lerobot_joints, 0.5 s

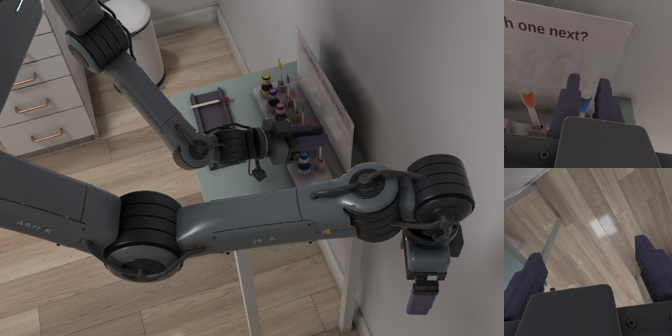R joints 41 -4 -6 62 2 -103 5, 640 -178 356, 0 0 -100, 0 -100 0, 94. L joints 3 8 -40 52 54 2 38, 506 272 135, 90 36 -24, 36 -93 -1, 19. Torso joints 786. Base. Camera 492 -605 1162, -10 60 -79, 100 7 -7
{"right_j1.pos": 40.6, "right_j2.pos": -4.1, "right_j3.pos": -5.5, "right_j4.pos": 62.4, "right_j5.pos": 2.0, "right_j6.pos": -103.2, "right_j7.pos": 4.9, "right_grip.pos": 100, "left_j1.pos": 2.8, "left_j2.pos": 7.6, "left_j3.pos": -39.6, "left_j4.pos": 52.1, "left_j5.pos": 54.2, "left_j6.pos": 2.2, "left_j7.pos": 37.5, "left_grip.pos": 20, "t1.pos": 786.4, "forward.pos": 0.0, "left.pos": 0.0, "turn_left.pos": 0.0}

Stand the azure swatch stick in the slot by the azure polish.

{"right_j1.pos": 40.6, "right_j2.pos": -4.1, "right_j3.pos": -5.5, "right_j4.pos": 62.5, "right_j5.pos": 2.0, "right_j6.pos": -103.2, "right_j7.pos": 4.9, "right_grip.pos": 100, "left_j1.pos": -0.2, "left_j2.pos": 10.2, "left_j3.pos": -40.0, "left_j4.pos": 60.3, "left_j5.pos": 52.4, "left_j6.pos": -4.0, "left_j7.pos": 34.9, "left_grip.pos": 28, "t1.pos": 786.4, "forward.pos": 0.0, "left.pos": 0.0, "turn_left.pos": 0.0}
